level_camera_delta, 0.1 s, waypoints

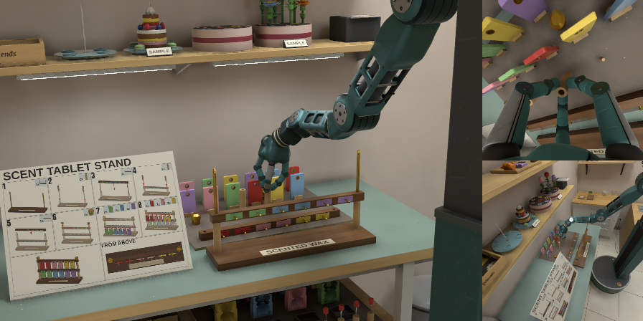R 64 578 1705, -19 97 16, 75 25 -61, 12, tips 0 -13 152, 13 7 152, -13 8 151. Base. Camera 667, -1 28 96, 100 3 0

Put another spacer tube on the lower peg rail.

R504466497500500500488t500506497i490495495m509495495 B500500500
